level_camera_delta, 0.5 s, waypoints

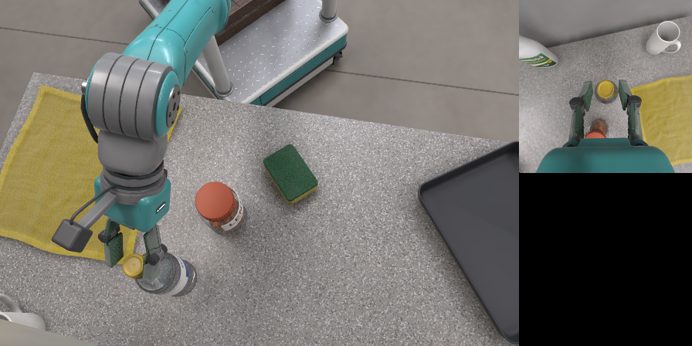R -220 528 62, -26 77 -59, -92 -1 40, 44. Camera 1664, -10 94 32, 99 11 0

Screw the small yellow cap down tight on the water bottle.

R499500500500433500500
